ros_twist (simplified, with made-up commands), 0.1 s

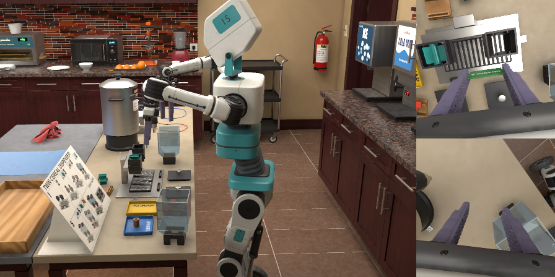R 470 -350 1008, 0 0 -100, -79 61 0, 62. L 471 32 1010, 12 2 -99, 18 -98 0, 63. Base. Camera -143 2013 1713, 15 -93 -32, -99 -16 0

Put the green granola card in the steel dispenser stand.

right_twist: {linear: {x: 0.000, y: 0.000, z: 0.000}, angular: {x: 0.00, y: 0.00, z: 0.00}}
right_gripper: {position: 0.062}
left_twist: {linear: {x: -0.083, y: -0.097, z: -0.246}, angular: {x: -0.01, y: 0.01, z: 0.05}}
left_gripper: {position: 0.056}
cmd_vel: {linear: {x: 0.000, y: 0.000}, angular: {z: 0.00}}
